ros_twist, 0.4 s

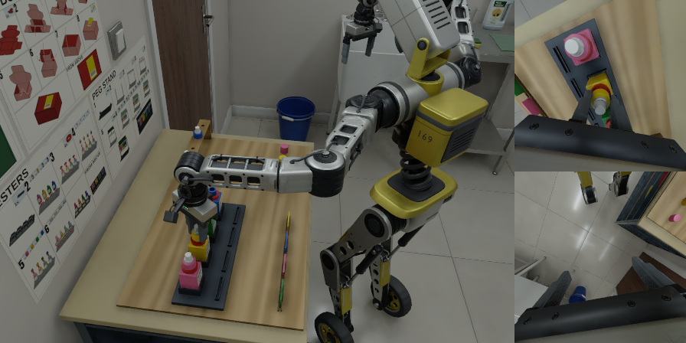R 389 -110 295, 0 0 -100, 0 100 0, 110. L 95 708 127, 0 0 -100, 97 23 0, 31. Base. Camera -541 986 899, 62 -45 -64, -57 -82 2

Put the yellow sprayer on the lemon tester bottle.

right_twist: {linear: {x: 0.000, y: 0.000, z: 0.000}, angular: {x: 0.00, y: 0.00, z: 0.00}}
right_gripper: {position: 0.110}
left_twist: {linear: {x: 0.000, y: 0.000, z: -0.002}, angular: {x: 0.01, y: 0.00, z: -1.52}}
left_gripper: {position: 0.046}
cmd_vel: {linear: {x: 0.000, y: 0.000}, angular: {z: 0.000}}
